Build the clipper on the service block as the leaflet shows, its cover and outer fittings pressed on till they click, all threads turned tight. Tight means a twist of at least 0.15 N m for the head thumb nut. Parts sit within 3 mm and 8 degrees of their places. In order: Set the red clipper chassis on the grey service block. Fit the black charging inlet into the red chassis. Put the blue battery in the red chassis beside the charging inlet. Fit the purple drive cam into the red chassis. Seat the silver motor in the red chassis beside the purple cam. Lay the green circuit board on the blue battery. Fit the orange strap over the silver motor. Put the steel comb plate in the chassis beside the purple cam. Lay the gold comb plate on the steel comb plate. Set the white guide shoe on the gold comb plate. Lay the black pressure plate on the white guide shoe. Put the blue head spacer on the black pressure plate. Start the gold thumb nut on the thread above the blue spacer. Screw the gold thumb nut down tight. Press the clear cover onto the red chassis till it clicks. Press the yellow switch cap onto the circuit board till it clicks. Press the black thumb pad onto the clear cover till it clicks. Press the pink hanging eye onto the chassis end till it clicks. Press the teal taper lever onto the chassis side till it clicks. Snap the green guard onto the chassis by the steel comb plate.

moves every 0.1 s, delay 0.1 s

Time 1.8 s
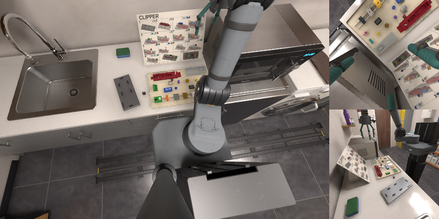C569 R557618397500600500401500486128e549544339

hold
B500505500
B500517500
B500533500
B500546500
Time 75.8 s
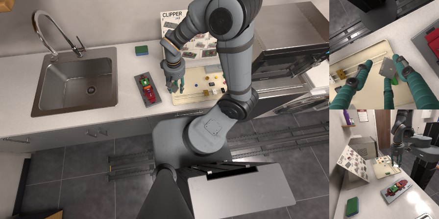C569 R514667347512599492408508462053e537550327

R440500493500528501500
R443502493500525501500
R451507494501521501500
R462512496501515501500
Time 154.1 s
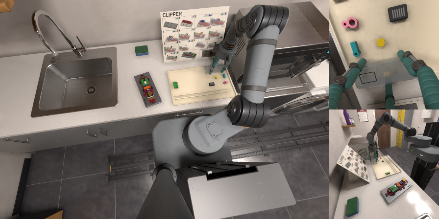C569 R589688398500600500422500438078e583576354

R500500500500500500460
R500500500500500500490
R500500500500500500490
R500500500500500500490
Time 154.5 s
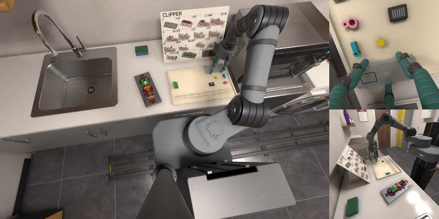C569 R589688398500600500422500438070e583576354

R500495500
R500486500
R495473498500503500500
R486459496500508500500
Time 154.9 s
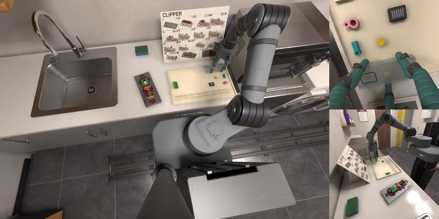C569 R589685398500600500422500438070e582574353

R472458492500512500500
R455468488499515500500
R443481485499517500500
R438491484499518500500e468487488
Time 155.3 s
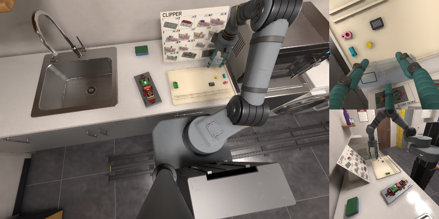C569 R577669395500600501412501452070e575562346

R438497483499518501500e470493490
R439498482499519501500
R439498482500520501500
R438499483500521501500
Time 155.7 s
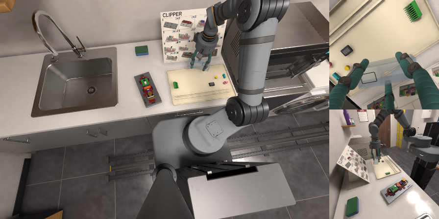C569 R550666388501600500402501479070e561558342

R439499483500521501500
R439498483499521501500
R439498483500520501500
R439498483500520501500
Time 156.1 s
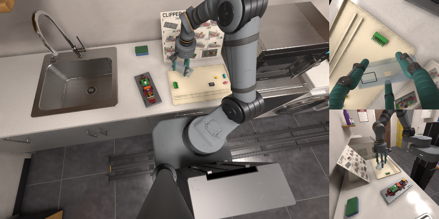C569 R523666380501600500401501510070e546556339

R439498483500519500500e466507496
R439498483500519500500
R440500483500518501500
R439501484500517501500
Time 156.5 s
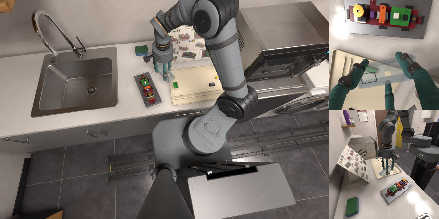C569 R496665373501600500408501539070e530559338

R444506485500514501500
R454513487500511501500
R470516492500508501500
R487516497
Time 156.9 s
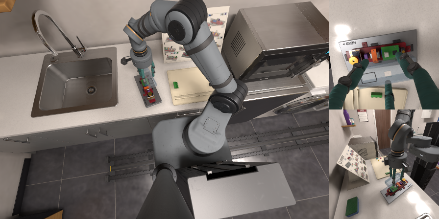C569 R472668366501600500419501558070e514564338

R498511500
R502505501
hold
R500500500
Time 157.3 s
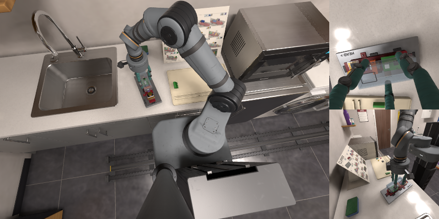C569 R468673366500600500421500561070e510567339

hold
hold
R500501500500502500500
R500504500500503500500
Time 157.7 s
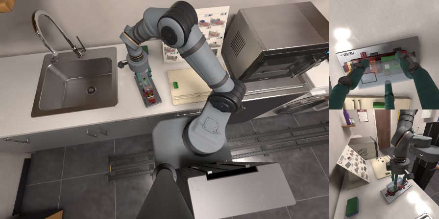C569 R468673366500600500421500561070e510567339

R499507500
R499508501
R500507500
R501506500
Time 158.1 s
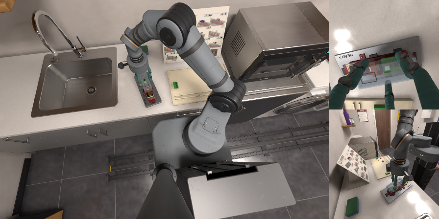C569 R468675366500600500422500563070e509568339

R500505500
R500505500
R500505500
R500506500
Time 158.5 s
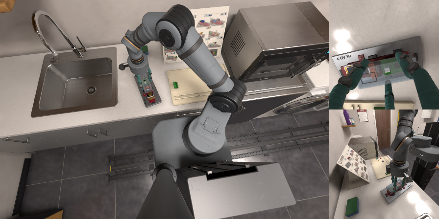C569 R468678366500600500422500563070e508570340

R500507500
R500507500
R500506500
R500504500
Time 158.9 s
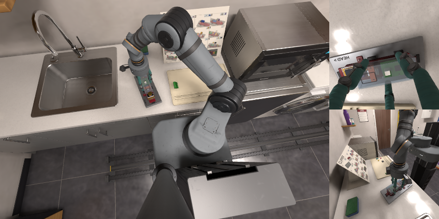C569 R468681366500600500422500563070e508571340

R500502500
hold
hold
R500504500
R500507500
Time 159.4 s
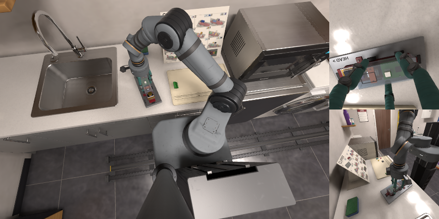C569 R468682366500600500422500563070e507572341

R500509500
R500512500
R500514500
R500516500
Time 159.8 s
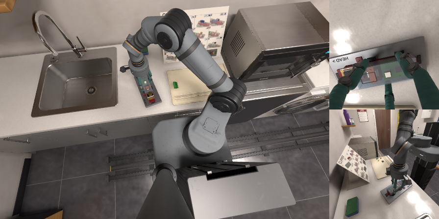C569 R468682366500600500422500563070e507572341

hold
hold
R500511500
R500506500
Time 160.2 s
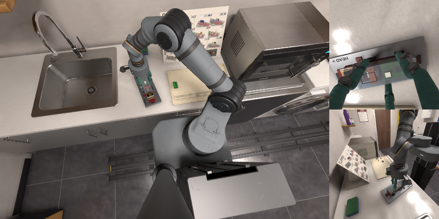C568 R467682367500600500422500563070e506573342

R500503500
R500500500
R500499500
R500498500
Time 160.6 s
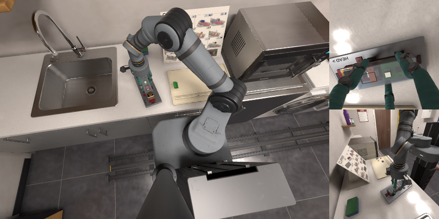C569 R468682366500600500422500563070e507572341

hold
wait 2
R500500500
R500501500500500500510
hold
